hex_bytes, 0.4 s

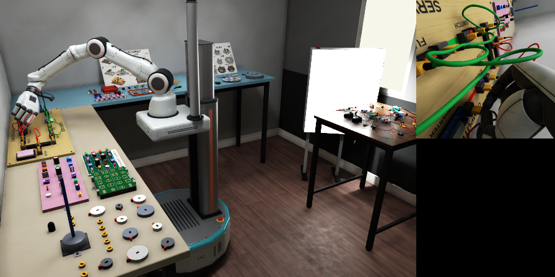R -983 611 1621, -53 77 -36, 57 0 -82, 0, tips 23 57 153, 25 80 158, 9 64 89, -14 60 80, -31 60 72. Base. Camera 1516, -1 39 92, 100 2 0

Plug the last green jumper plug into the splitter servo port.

7E58197E9800800800FFF7EE7C08227EA8408308007F38358027EE81B8067F381B800800800
